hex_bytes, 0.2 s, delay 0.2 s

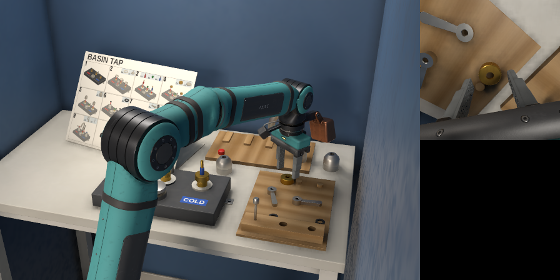R 217 787 1283, 0 100 0, -56 0 83, 54. Camera 837, 0 47 88, 100 0 0

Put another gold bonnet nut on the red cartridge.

7FE8018B3800800800829
